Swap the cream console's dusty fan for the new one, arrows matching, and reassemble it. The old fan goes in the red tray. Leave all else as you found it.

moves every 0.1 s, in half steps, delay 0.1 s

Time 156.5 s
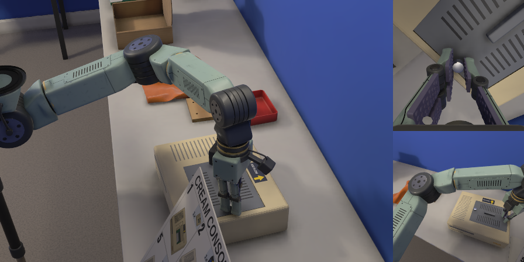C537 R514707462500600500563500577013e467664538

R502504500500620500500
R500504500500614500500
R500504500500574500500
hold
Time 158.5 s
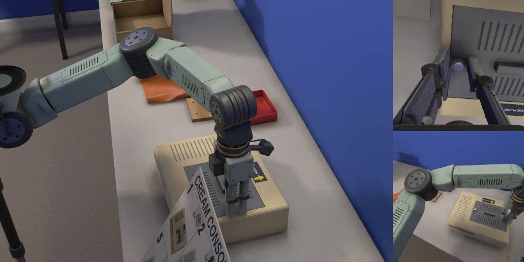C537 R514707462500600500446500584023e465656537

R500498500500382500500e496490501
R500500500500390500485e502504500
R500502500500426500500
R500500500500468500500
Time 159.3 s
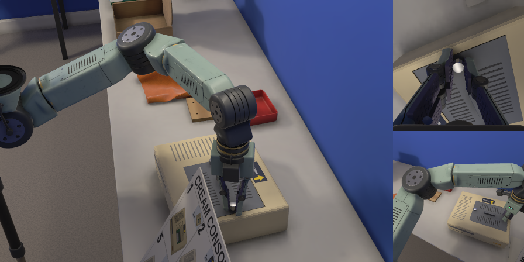C537 R513707462500600500402500518013e465655537

R500502500500614500500
R500502500500620500500
R500502500500620500500
R500502500500618500500
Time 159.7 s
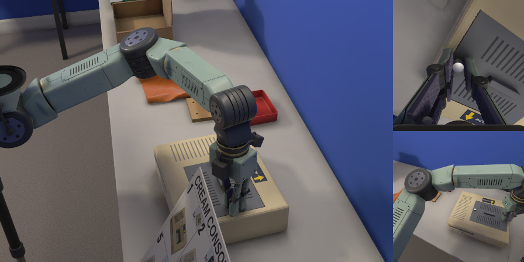C537 R513707462500600500444500583013e466659538

R500502500500620500500
R500502500500622502500
R500502500500622502500
R500502500500622500500
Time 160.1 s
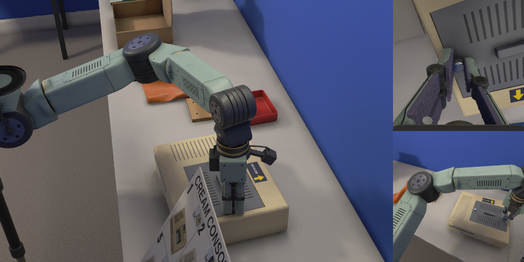C537 R514707462500600500526500597013e467663537

R500502500500620500500
R500502500500618500500
R500502500500622500500
R500502500500610500500e500494498
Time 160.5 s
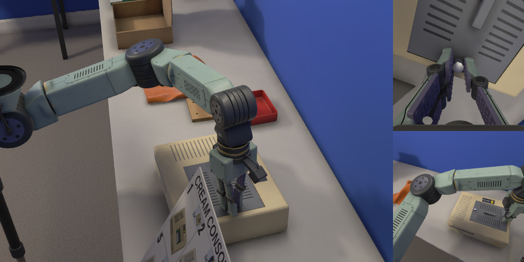C537 R514707462500600500590500544013e468666537

R500502500500572500500
hold
hold
hold
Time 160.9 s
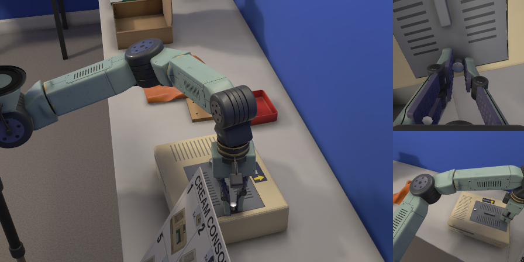C537 R514707462500600500600500502013e468664537

R500502500500498500510
R500502500500488500500
R500502500500450500500
R500500500500410500500
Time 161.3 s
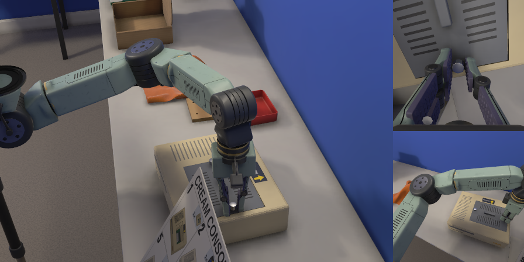C537 R514708462500600500600500509023e468664538

R500498500500388500500
R500498500500384500500
R500498502500382500500
R500498500500384500500
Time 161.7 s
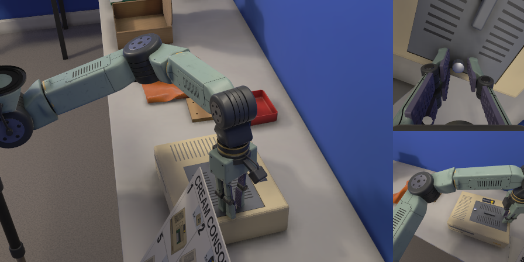C537 R514708462500600500563500577023e466660538

R500498500500384500500
R500498500500382500500
R500500502500382500500
R498500500500384500500
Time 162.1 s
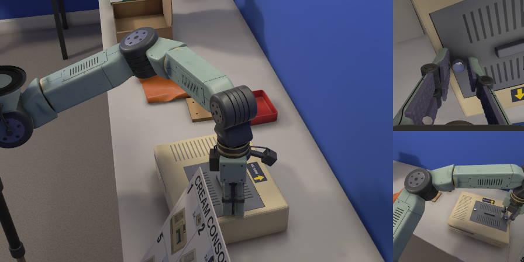C537 R514707462500600500485500599023e465656537

R500500500500384500500e496492501
R500498498500382500500e500504502
R500498500500380500500
R500498500500390500485
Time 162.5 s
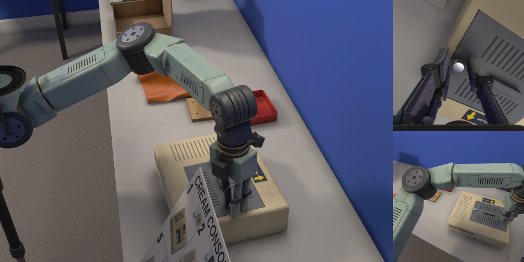C537 R513707462500600500417500555023e464654537

R500498500500426500500
R500500500500468500500
R500502500500492500500
R500502500500504500500
